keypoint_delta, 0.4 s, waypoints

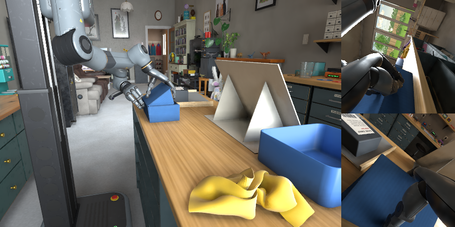R -52 199 1020, -4 100 -1, 97 4 24, 96, tips 17 -14 121, 28 96 126, 6 107 125, -18 107 121. L -144 242 984, 65 70 -30, -13 49 86, 0, tips 16 -45 122, 24 -51 125, 6 -47 123, -14 -43 57. Base. Camera 1096, 0 27 96, 100 1 0

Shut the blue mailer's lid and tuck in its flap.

R500502499513501504490498498t501509503i500497500m500500500r500500500 L501500500500501501500501501t506469482i498520490m500514491r500500500 B500500500
